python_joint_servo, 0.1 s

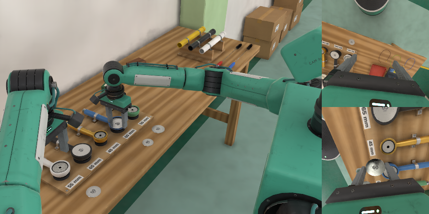R joints 68 35 -62 75 69 -99 132, 704 -283 907, -2 0 -100, 99 -15 -2, 59. L joints 101 34 -84 90 -81 101 -123, 623 166 1118, 0 0 -100, 0 100 0, 110. Torso joints 629. Camera 156 599 1681, 32 -76 -56, -92 -40 2
right.servo_j([1.180, 0.616, -1.077, 1.303, 1.198, -1.736, 2.296])
right.gripper.move(0.059)
left.servo_j([1.754, 0.602, -1.474, 1.580, -1.418, 1.768, -2.141])
left.gripper.move(0.110)
torso.move(0.629)

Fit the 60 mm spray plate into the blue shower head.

right.servo_j([1.201, 0.615, -1.072, 1.189, 1.184, -1.714, 2.189])
right.gripper.move(0.055)
